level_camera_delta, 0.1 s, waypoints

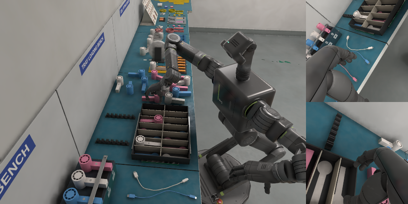R 7 845 1035, -1 100 -1, -94 0 35, 63, tips 15 8 124, 24 86 126, 7 86 126, -10 40 63, -21 39 58. L 347 706 405, 0 100 0, 82 0 -57, 96, tips 15 12 123, 21 -106 124, 4 -106 125, -13 -107 122, -28 -104 102. Base. Camera 1736, 0 64 77, 100 0 0

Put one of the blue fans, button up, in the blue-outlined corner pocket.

R491500540499501501501t500499500i501500500m500501500r500500501l500500501 L500500500500500500500 B500500500
